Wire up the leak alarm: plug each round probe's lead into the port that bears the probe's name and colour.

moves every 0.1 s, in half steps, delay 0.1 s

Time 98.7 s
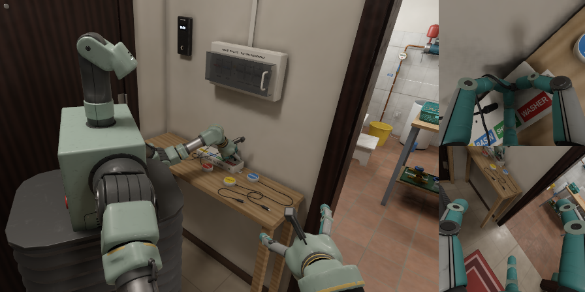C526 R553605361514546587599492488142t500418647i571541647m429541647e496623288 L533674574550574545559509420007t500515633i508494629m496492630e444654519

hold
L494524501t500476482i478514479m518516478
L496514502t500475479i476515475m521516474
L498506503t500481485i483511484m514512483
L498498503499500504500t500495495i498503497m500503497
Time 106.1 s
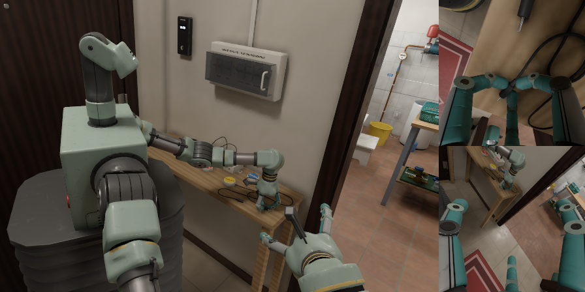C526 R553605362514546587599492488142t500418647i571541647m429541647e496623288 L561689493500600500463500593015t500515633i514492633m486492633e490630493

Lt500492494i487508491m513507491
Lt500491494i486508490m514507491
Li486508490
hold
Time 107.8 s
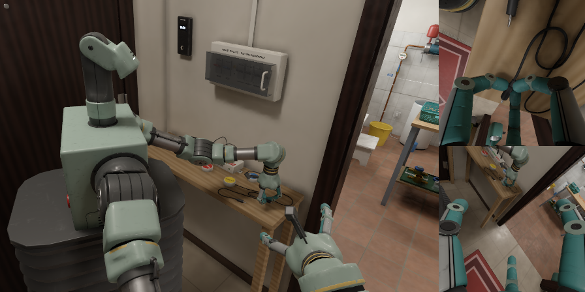C526 R554605362514546587599492488142t500418647i571541647m429541647e496623288 L564677497505600505471497596007t500510630i512492632m490500630e491627497

L514392571527542480500
L497408588530546480500
L473428605533546480500
L453446620536544482500
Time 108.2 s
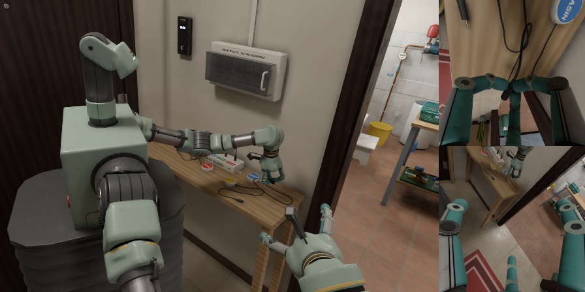C526 R554606362514546587599492488142t500418647i571541647m429541647e496623288 L566661510519596518495482598007t500510630i512492632m490500630e486624507

L437460628536544485500
L430466630538542486500
L422474627537540488500
L416480622537536490500
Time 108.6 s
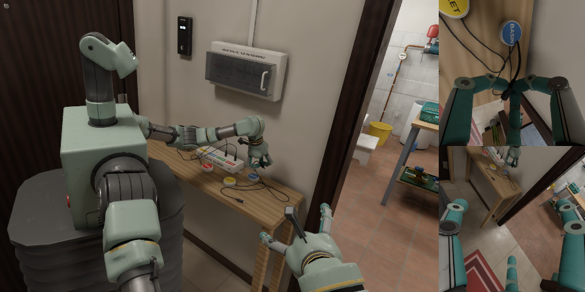C526 R553605362514546587599492488142t500418647i571541647m429541647e496623288 L555655533534588532516461591007t500510630i512492632m490500630e470628524

L405490616536532492500
L397500610533530492500
L389508607532528494500e354512565
L386512605531526496500
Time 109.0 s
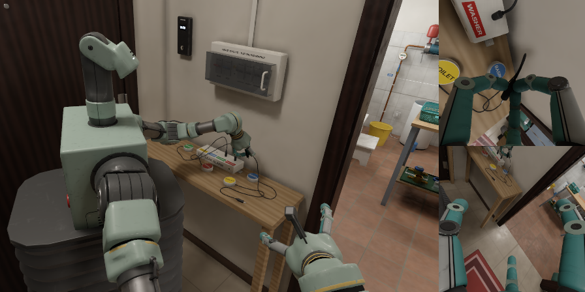C526 R553605362514546587599492488142t500418647i571541647m429541647e496623288 L540655552545579542529443577007t500510630i512492632m490500630e447630538

L383512602532524497500
L384512601532522497500
L384514601532522497500
L387514600534522498500
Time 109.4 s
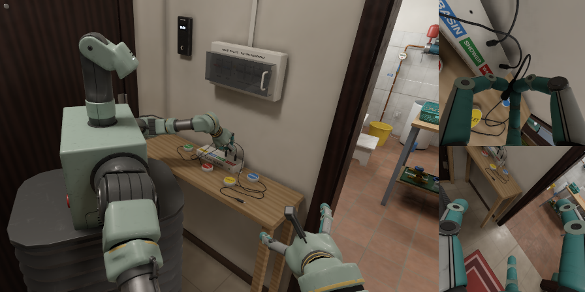C526 R553605362514546587599492488142t500418647i571541647m429541647e496623288 L521657570552570549537430561007t500510630i512492632m490500630e420627546

L401518601535522496500
L423522600537520498500
L459530594537520498500
L496538589536520499500
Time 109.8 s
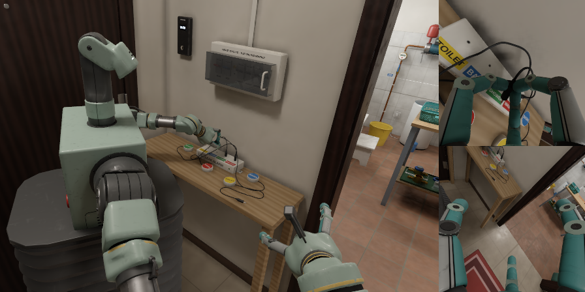C526 R553605362514546587599492488142t500418647i571541647m429541647e496623288 L507661587559558556542419539007t500510630i512492632m490500630e402620548

L524542575533516500500
L538540559528514499500
L534528538518508499500
L523518522511504498500
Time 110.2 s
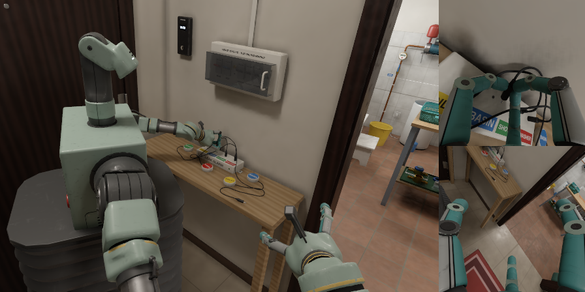C526 R554605362514547587599492488142t500418647i571541647m429541647e496623288 L512667598564548559545413522007t500510630i512492632m490500630e407626546

L510508510506502499500
hold
hold
hold
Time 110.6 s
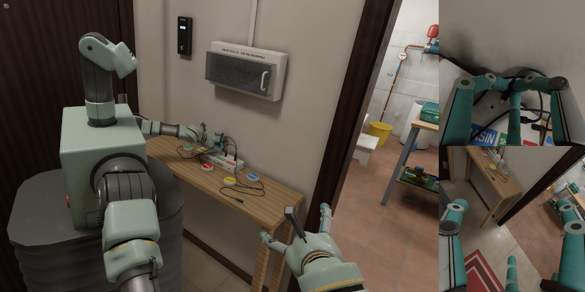C526 R553605362514546587599492488142t500418647i571541647m429541647e496623288 L514669600565547560545413519007t500510630i512492632m490500630e409627545

hold
hold
L500496500
L501496498
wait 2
L498498499
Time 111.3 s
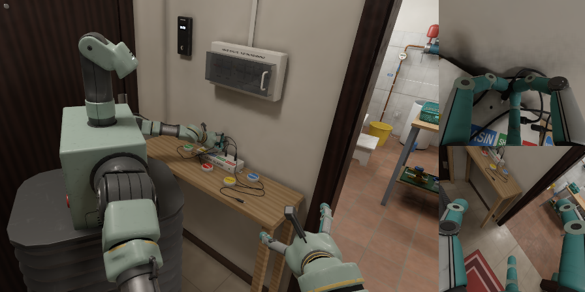C526 R553605362514546587599492488142t500418647i571541647m429541647e496623288 L514669599565547560545413519007t500510630i512492632m490500630e409627545

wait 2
L480500497
L465502496
L465506496
L481508496
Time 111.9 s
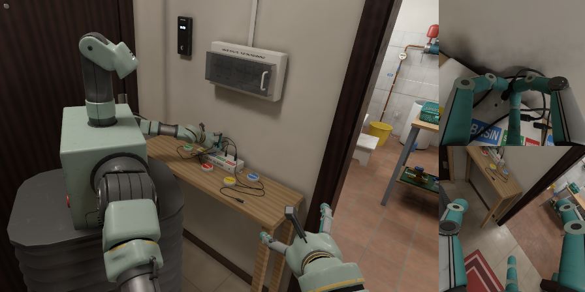C526 R553605362514546587599492488142t500418647i571541647m429541647e496623288 L510669599565547560545413519007t500510630i512492632m490500630e406626546

L494508498
L504506498
L504506498
L504504498
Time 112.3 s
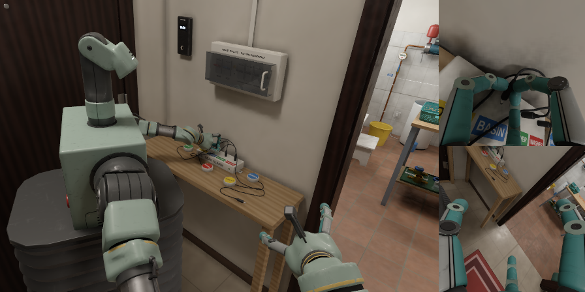C526 R553605362514546587599492488142t500418647i571541647m429541647e496623288 L510671599565547560545413519007t500510630i512492632m490500630e406627545

L501504498
L502504497
L504504498
L504506498
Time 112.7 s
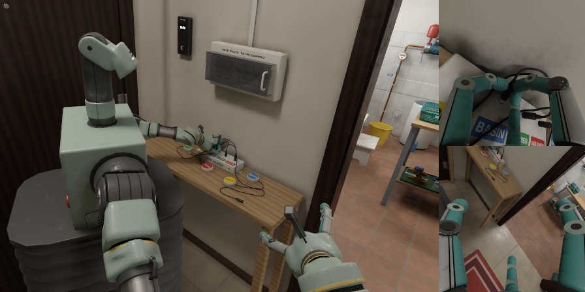C526 R553605362514546587599492488142t500418647i571541647m429541647e496623288 L511672599565547560545413519007t500510630i512492632m490500629e406628545

L504506498
L502506497
L498502493
L493500490499500504500
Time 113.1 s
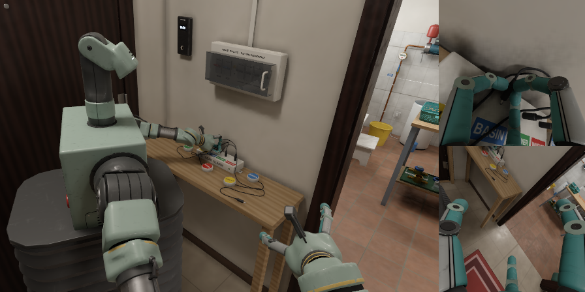C526 R553605362514546587599492488142t500418647i571541647m429541647e496623288 L512673598565547560545413519007t500511630i512493632m490501629e407629544

L491498486502504514500
L492498481504510525500
L492498477505518536500
L492500477506522542500t500494497i485508491m511499494
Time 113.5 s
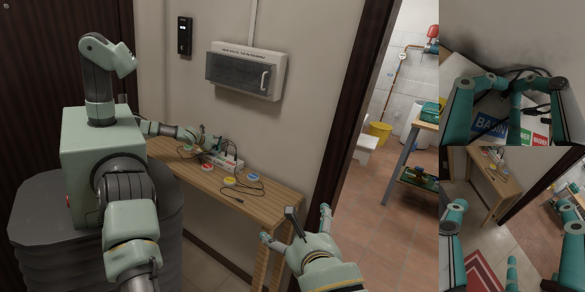C526 R553605362514546587599492488142t500418647i571541647m429541647e496623288 L511672596562553558555418515007t500511630i512493632m491502630e407625547

L492504477506526545500
L493508480505528546500
L495512484503528542500
L497514488502524537500
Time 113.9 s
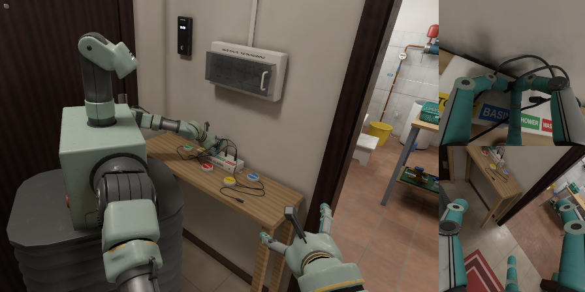C526 R553605362514546587599492488142t500418647i571541647m429541647e496623288 L510672593555565552575434502007t500511630i512491633m491502630e410618549

L498510493501518526500
hold
hold
Lt500493496i485510489m511499494
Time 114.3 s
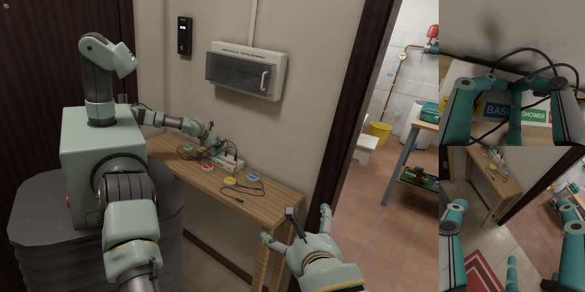C526 R553605362514546587599492488142t500418647i571541647m429541647e496623288 L510673592552570548582443495007t500511630i512492633m491502629e412616550

hold
hold
L496510499495500504500t500489493i480513483m516502488
L496512499491500506500t500485490i476516477m520504483
L497516498493500510500i475516477
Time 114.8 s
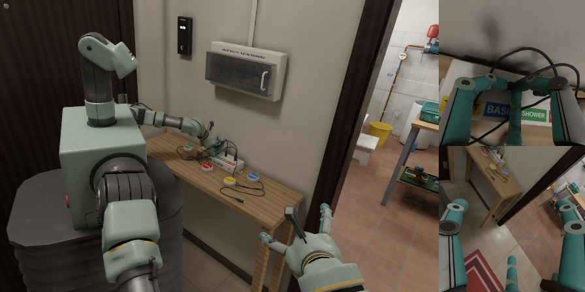C526 R553605362514546587599492488142t500418647i571541647m429541647e496623288 L510673592552571548582443496007t500511630i512492633m491503629e412616550

L496520495494500511500t500485490m520504483
L495526494495500506500
L494528495494500501500
L494528498490500497500
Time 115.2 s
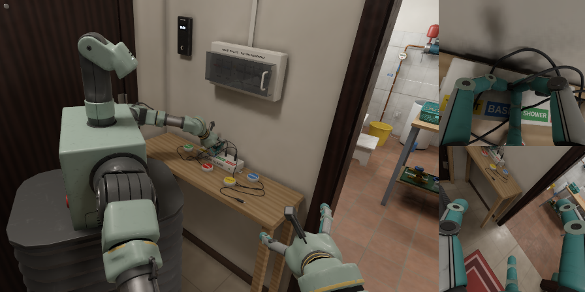C526 R553605362514546587599492488142t500418647i571541647m429541647e496623288 L510674592549574546584446497006t500510630i511491633m492503629e414616550

L494532498484500501500
L495534496488500506500
L497536498494500511500
hold
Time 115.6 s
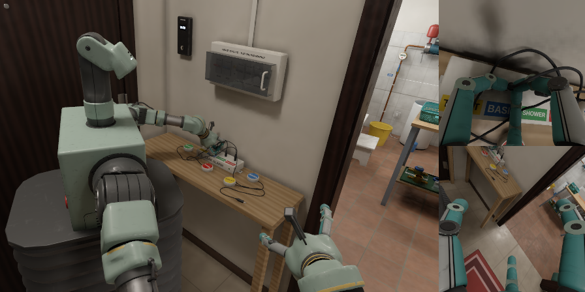C526 R553605361514546588599492488142t500418647i571541647m429541647e496623288 L510674592549576543584446500007t500511630i511491633m492504629e415616550

L495536496500500507500
L495536496
hold
hold
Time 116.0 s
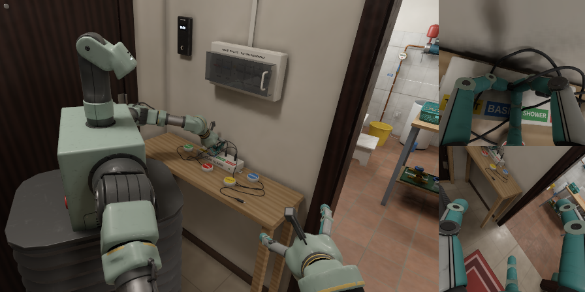C526 R553606361514546588599492488142t500418647i571541647m429541647e496623288 L510674593547576544585448499007t500511629i511491633m492504629e416616550

L495526496t500482488i473518472m523505479
L497516498t500480486i471519469m524507476
L498506499t500487491i478515478m518504483
L497498500t500500499i494506493m503496497
L497494500t500510503i507499499m490488503
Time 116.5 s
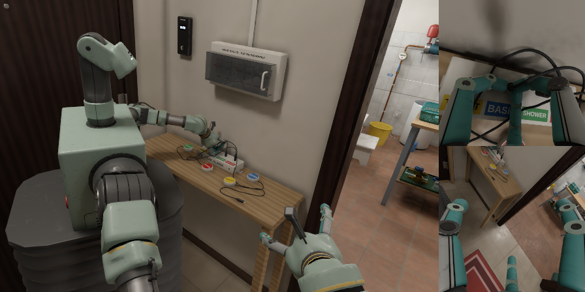C526 R553605362514546587599492488142t500418647i571541647m429541647e496623288 L510674593546577543586449499006t500511629i511491633m492504629e416615550

L497492500t500512504i509498500m488487504
L497488498t500512504i510498501m487486504
L495484496t500505501m491490502
L490480493t500501500i502499501m495491502
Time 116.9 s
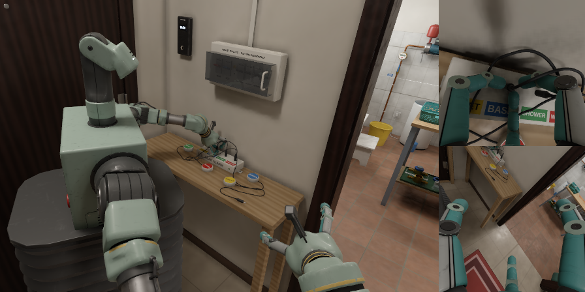C526 R553605362514546587599492488142t500418647i571541647m429541647e496623288 L510673593546578543586449500028t500523633i519490632m481491632e415615551

L486470489t500501500i501499500m496492501
L480454477498498499500t500501500m500499500
L476442465494494498500m501503500
L475434444487484498500m502504499
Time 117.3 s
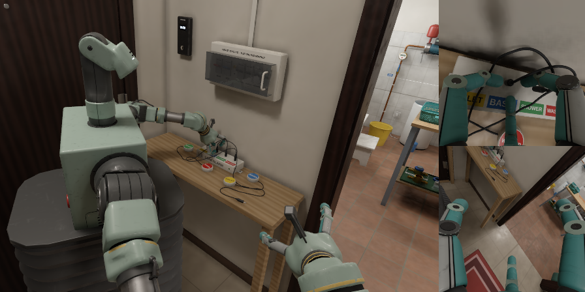C526 R553605362514546587599492488142t500418647i571541647m429541647e496623288 L508668590546578543586449501034t500524633i521489633m477484633e411611552

L482436421476474495500
L495446396465458494500
L510460380458444493500m501501500
L526476369452432494500
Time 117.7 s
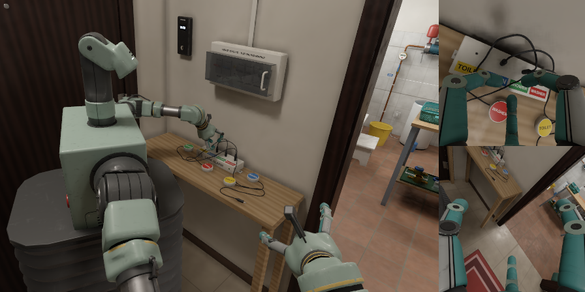C526 R553605362514546587599492488142t500418647i571541647m429541647e496623288 L505659576542582538582448523033t500524633i521488633m479487632e411608552

L538490366449426494500
L549502364451422496500
L557510365452418497500
L560516367456416499500
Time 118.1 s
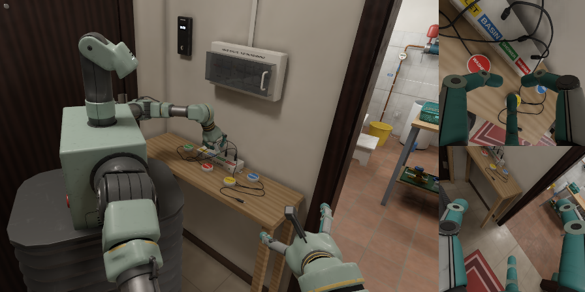C526 R554605362514547587599492488142t500418647i571541647m429541647e496623288 L512658554530591529561459568032t500524633i521488633m479488633e428611551

L561518368458416503500
L561520368461414506500
L563520370462412507500
L562524371466412509500
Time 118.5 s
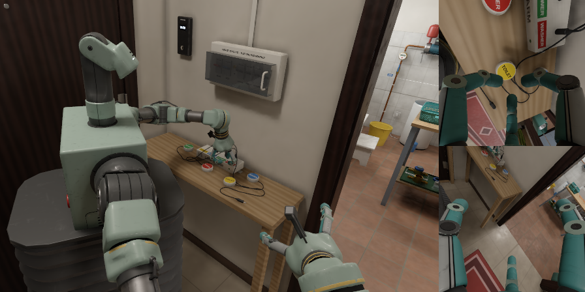C526 R554605362514546587599492488142t500418647i571541647m429541647e496623288 L522661531517597517520480596032t500524633i521488633m479488633e449611545

L559528374469414512500
L553534387475420514500e601512436
L546536402479428512500e586512439
L532532427484446511500e563514450
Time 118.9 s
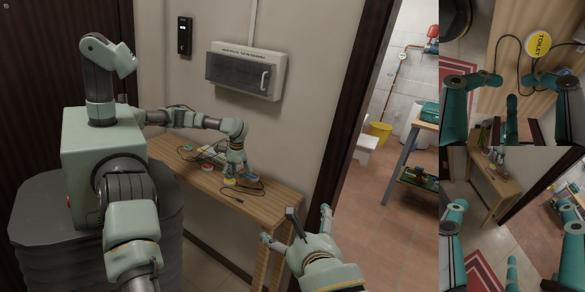C526 R554606362514546587599492488142t500418647i571541647m429541647e496623288 L532667510505600505473496596032t500524633i521488633m479488633e466612535

L522524451490462507500
hold
L502504491497490500500
hold
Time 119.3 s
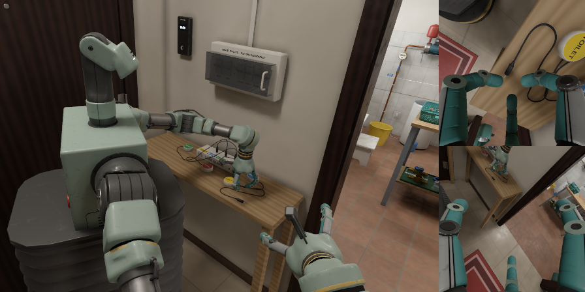C526 R554606362514546587599492488142t500418647i571541647m429541647e496623288 L536671502500600500454500589032t500524633i521488633m479488633e471613531

hold
hold
L497514500
L496532502
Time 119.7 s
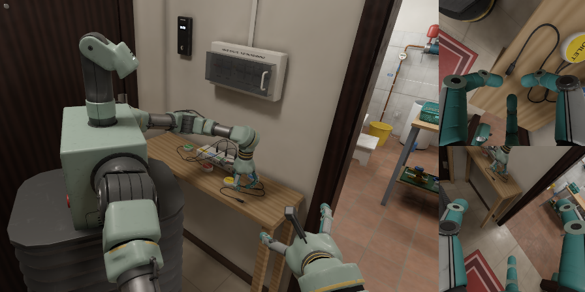C526 R554605362514546587599492488142t500418647i571541647m429541647e496623288 L536671502500600500453500588032t500524633i521488633m479488633e471613531

L495558504
L494576505
L494578505
L495568504
